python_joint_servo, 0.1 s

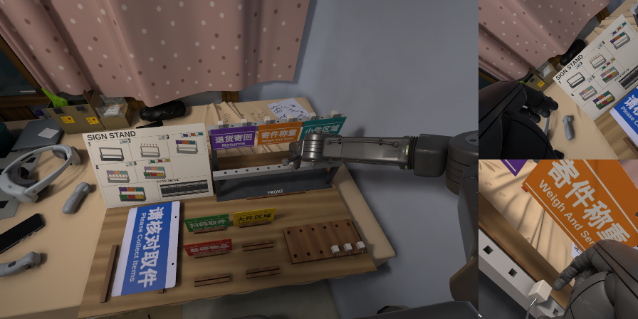R joints 76 49 -109 91 36 -46 71, 578 -266 232, 0 -10 -99, 100 0 0, 18, tips 12 18 104, 13 61 105, 5 36 62, -9 34 54, -18 33 50. L joints 72 135 -45 141 114 -64 16, 266 385 582, 0 0 -100, -100 0 0, 81, tips 13 10 103, 18 -89 104, 3 -90 105, -11 -90 102, -24 -88 86. Torso joints 915. Base. Head -8 50. Camera 129 -10 820, 63 -9 -77, -14 -99 0
right.servo_j([1.332, 0.861, -1.897, 1.596, 0.624, -0.803, 1.242])
right.gripper.move(0.018)
right.move_thumb(0.012, 0.018, 0.104)
right.move_index(0.013, 0.061, 0.105)
right.move_middle(0.005, 0.036, 0.062)
right.move_ring(-0.009, 0.034, 0.054)
right.move_little(-0.018, 0.033, 0.050)
left.servo_j([1.262, 2.350, -0.782, 2.459, 1.987, -1.110, 0.272])
left.gripper.move(0.081)
left.move_thumb(0.013, 0.010, 0.103)
left.move_index(0.018, -0.089, 0.104)
left.move_middle(0.003, -0.090, 0.105)
left.move_ring(-0.011, -0.090, 0.102)
left.move_little(-0.024, -0.088, 0.086)
torso.move(0.915)
base.move(0.000, 0.000, 0.000)
head.move(-0.141, 0.873)

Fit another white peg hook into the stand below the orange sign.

right.servo_j([1.288, 1.009, -1.908, 1.820, 0.481, -0.863, 1.344])
right.move_index(0.013, 0.062, 0.105)
right.move_ring(-0.009, 0.034, 0.056)
left.servo_j([1.262, 2.350, -0.782, 2.460, 1.987, -1.110, 0.273])
